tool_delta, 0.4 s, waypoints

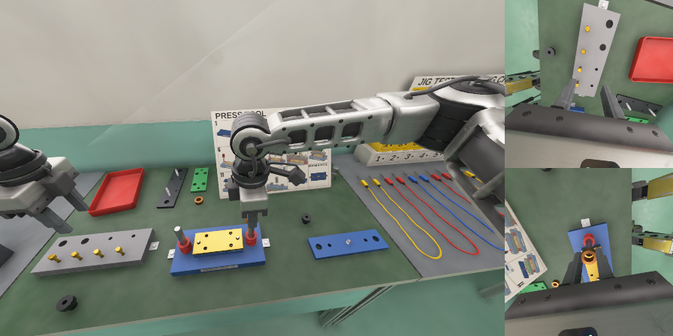R -2 339 243, 0 100 0, 12 0 -99, 25. L -390 317 227, 0 100 0, -12 0 99, 46. Base. Camera 474, 0 62 78, 100 0 0

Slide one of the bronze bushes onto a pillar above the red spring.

R500500537500500500475 B500500500
